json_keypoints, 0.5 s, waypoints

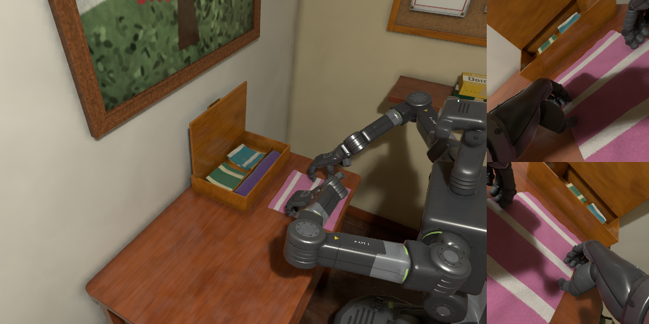R 479 -231 15, 0 4 -100, 98 18 1, 33, tips 14 23 124, 21 71 125, 4 69 125, -13 71 122, -27 73 109. L 479 -20 15, 0 -5 -100, -99 14 -1, 32, tips 15 -23 124, 21 -70 125, 4 -71 125, -12 -71 121, -28 -73 109. Camera 237 894 982, 37 -69 -62, -88 -47 0
{"right": {"points": [479.2, -234.9, 134.6, 453.4, -235.3, 14.5, 505.4, -226.0, 14.9], "thumb": [14.5, 22.5, 123.8], "index": [21.4, 71.2, 124.9], "middle": [3.6, 69.5, 124.7], "ring": [-12.6, 70.6, 121.9], "little": [-27.4, 72.9, 109.5]}, "left": {"points": [478.3, -13.6, 135.0, 453.0, -16.4, 14.8, 504.7, -23.7, 15.5], "thumb": [14.8, -23.3, 124.2], "index": [20.8, -70.2, 125.1], "middle": [4.0, -70.7, 125.2], "ring": [-12.4, -70.9, 121.4], "little": [-27.9, -72.8, 109.5]}}

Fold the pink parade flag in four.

{"right": {"points": [479.8, -235.2, 131.4, 465.2, -233.5, 11.4, 493.3, -228.4, 11.5], "thumb": [16.4, 41.2, 120.2], "index": [20.5, 60.5, 123.5], "middle": [3.7, 62.5, 123.9], "ring": [-12.6, 62.8, 121.9], "little": [-27.5, 64.6, 109.5]}, "left": {"points": [478.8, -13.3, 131.3, 454.1, -16.0, 11.3, 503.3, -23.0, 11.6], "thumb": [14.8, -25.6, 124.2], "index": [20.8, -67.7, 125.1], "middle": [4.1, -67.6, 125.1], "ring": [-12.4, -67.9, 121.4], "little": [-27.9, -69.3, 109.5]}}
